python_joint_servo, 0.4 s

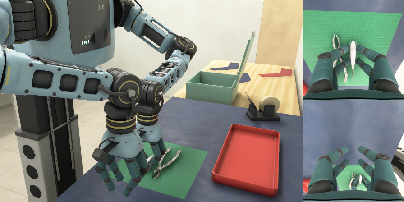R joints 85 71 -109 127 74 -73 -121, 358 -254 102, 0 0 -100, -100 -1 0, 21, tips 19 -19 131, 19 19 131, -19 19 131, -19 -19 131. L joints 60 9 -98 98 59 -83 94, 319 -45 22, 0 1 -100, -100 -2 0, 15, tips 19 15 130, 19 -17 131, -19 -15 131, -19 13 131. Torso joints 811. Base. Camera 623 -688 485, -39 85 -35, 91 42 1
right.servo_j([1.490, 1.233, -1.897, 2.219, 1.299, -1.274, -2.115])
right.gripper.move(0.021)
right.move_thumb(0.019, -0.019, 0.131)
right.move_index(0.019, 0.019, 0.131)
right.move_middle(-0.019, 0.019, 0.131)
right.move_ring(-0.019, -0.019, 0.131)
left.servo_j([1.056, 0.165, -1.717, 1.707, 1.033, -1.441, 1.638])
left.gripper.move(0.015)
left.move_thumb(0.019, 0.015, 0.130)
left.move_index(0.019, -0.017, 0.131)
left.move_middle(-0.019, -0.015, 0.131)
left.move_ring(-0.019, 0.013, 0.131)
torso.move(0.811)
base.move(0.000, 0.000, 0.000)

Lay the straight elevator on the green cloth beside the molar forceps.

right.servo_j([1.490, 1.233, -1.897, 2.218, 1.299, -1.274, -2.115])
right.move_thumb(0.019, -0.018, 0.131)
left.servo_j([1.044, 0.162, -1.724, 1.688, 1.020, -1.424, 1.630])
left.gripper.move(0.001)
left.move_thumb(0.019, 0.001, 0.125)
left.move_index(0.019, 0.004, 0.122)
left.move_middle(-0.019, 0.005, 0.121)
left.move_ring(-0.019, -0.005, 0.122)
